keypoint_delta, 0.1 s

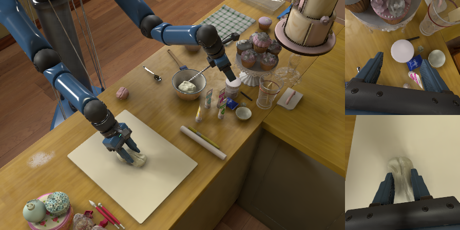R -140 1038 627, 49 84 -24, -44 0 -90, 35. L 229 935 960, 47 88 12, 26 -1 -97, 76. Camera 1995, 0 79 62, 100 -1 0

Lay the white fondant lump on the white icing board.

R499502501498499496502500504 L499501500
